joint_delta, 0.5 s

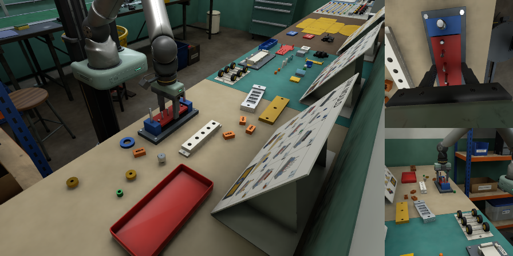R joints -13 41 -34 99 29 49 56, 566 -109 53, 0 0 -100, -100 1 0, 56. Torso joints 474. Camera 1042 -588 516, -48 62 -63, 79 61 0

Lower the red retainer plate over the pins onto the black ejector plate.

R504509507502506488495490
